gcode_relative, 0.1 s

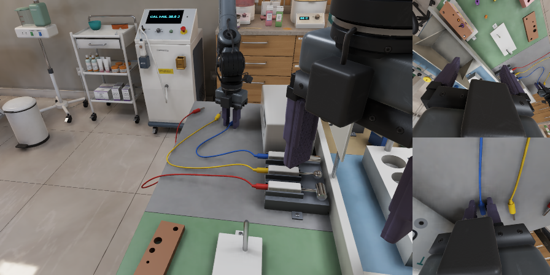R 77 -212 14, 0 0 -100, 45 -89 0, 27. L 388 402 359, 0 0 -100, 0 -100 0, 94. Base. Camera 584 513 540, -41 -73 -55, -86 51 -4

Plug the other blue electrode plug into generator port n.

T1 G91 G1 X0.3 Y-0.1 Z0.3 A0.0 B0.0 C0.0 S11.7
